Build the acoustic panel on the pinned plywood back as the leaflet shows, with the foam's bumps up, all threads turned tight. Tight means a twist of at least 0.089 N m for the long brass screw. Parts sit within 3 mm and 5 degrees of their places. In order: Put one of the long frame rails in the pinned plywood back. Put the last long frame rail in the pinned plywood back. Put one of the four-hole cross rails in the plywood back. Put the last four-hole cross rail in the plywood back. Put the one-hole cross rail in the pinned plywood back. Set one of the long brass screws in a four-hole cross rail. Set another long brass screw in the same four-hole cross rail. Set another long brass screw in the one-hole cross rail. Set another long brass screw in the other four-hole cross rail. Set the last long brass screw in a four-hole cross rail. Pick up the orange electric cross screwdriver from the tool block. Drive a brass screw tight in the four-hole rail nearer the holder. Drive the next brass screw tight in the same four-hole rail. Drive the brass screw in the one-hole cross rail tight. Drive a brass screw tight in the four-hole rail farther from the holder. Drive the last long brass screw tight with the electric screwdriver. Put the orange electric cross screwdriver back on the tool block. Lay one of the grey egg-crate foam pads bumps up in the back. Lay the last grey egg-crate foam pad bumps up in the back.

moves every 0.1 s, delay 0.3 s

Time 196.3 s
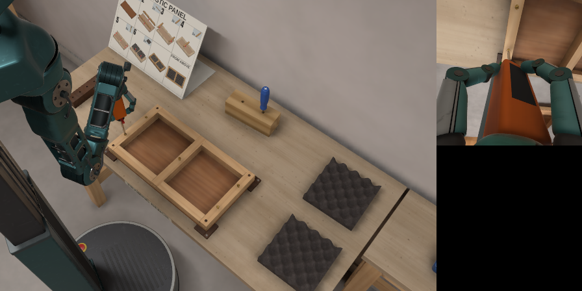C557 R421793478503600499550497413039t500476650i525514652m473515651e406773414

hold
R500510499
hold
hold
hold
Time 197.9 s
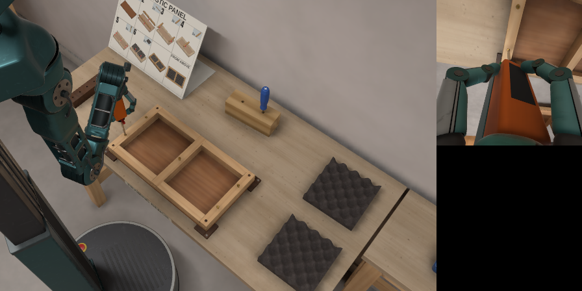C557 R421793478503600498552497415039t500476650i525514652m473515651e406773414

R500496500500497500500
R501492501500498500500
R505488502500501500500
R511486503501505500500
R520486505501510501500
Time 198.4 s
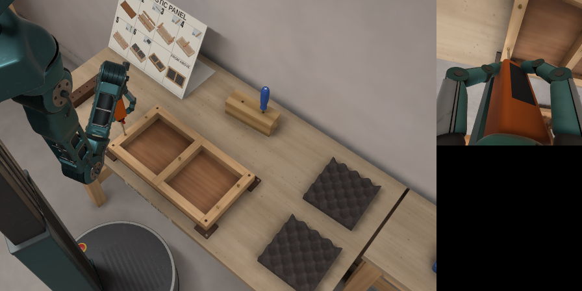C557 R421792478503600498556497418039t500476650i525514652m473515652e407773415

R529488506502514501500
R531490502502516501500
R530490496502518500500
R528491489501518500500
R526493483501518500500
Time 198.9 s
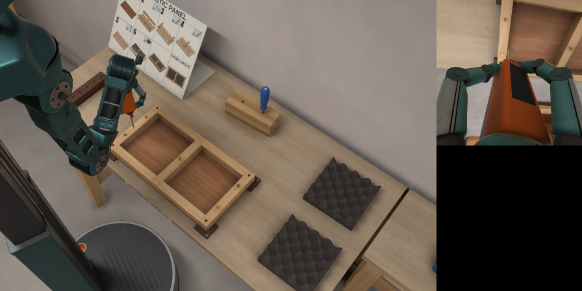C557 R431786480501600500542500409039t500476650i525514652m473515652e411772422

R528497477500518499500
R531500472498518498500
R535503468497518499500
R537505467497517499500
R538507469498516499500
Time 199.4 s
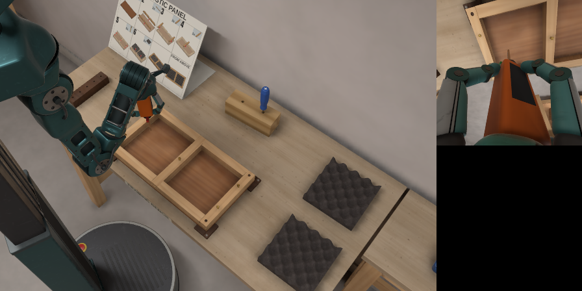C557 R446783471501600501509501400039t500476650i525514652m473515652e413772421

R536507473498515500500
R528506480498511500500
R519505487498507499500
R509502493499504499500
R502500498
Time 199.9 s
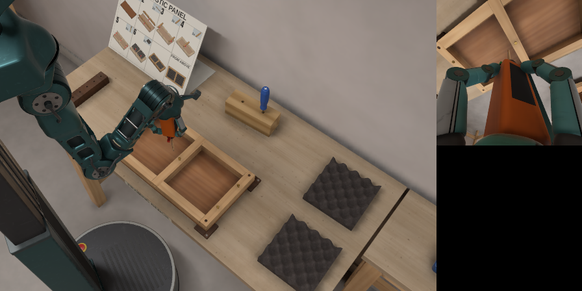C557 R466786455500600497478498402039t500476650i525514652m473515652e416772418

Ri463479476m537479477
hold
hold
hold
R500502499500500501500
